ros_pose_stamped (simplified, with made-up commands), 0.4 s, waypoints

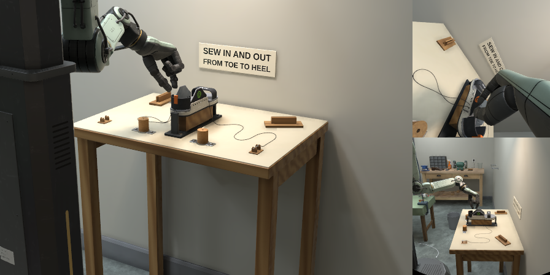R 531 87 941, 10 -44 -89, 99 -2 12, 2, tips 20 41 149, 22 72 150, 8 53 89, -14 48 80. Base. Camera -889 -977 1380, 79 52 -33, 55 -83 1
pose: {position: {x: 0.5310, y: 0.0866, z: 0.9414}, orientation: {x: 0.703, y: 0.672, z: -0.119, w: 0.199}}
gripper: {position: 0.0023}
thumb: {thumb_x: 0.0197, thumb_y: 0.0409, thumb_z: 0.1486}
index: {index_x: 0.0218, index_y: 0.0719, index_z: 0.1498}
middle: {middle_x: 0.0077, middle_y: 0.0527, middle_z: 0.0895}
ring: {ring_x: -0.0135, ring_y: 0.0483, ring_z: 0.0796}
base: {forward: 0.0000, left: 0.0000, turn_left: 0.000}

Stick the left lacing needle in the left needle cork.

pose: {position: {x: 0.5257, y: 0.0948, z: 0.9216}, orientation: {x: 0.679, y: 0.644, z: -0.200, w: 0.289}}
thumb: {thumb_x: 0.0196, thumb_y: 0.0408, thumb_z: 0.1486}
index: {index_x: 0.0217, index_y: 0.0722, index_z: 0.1499}
middle: {middle_x: 0.0077, middle_y: 0.0526, middle_z: 0.0891}
ring: {ring_x: -0.0135, ring_y: 0.0483, ring_z: 0.0790}
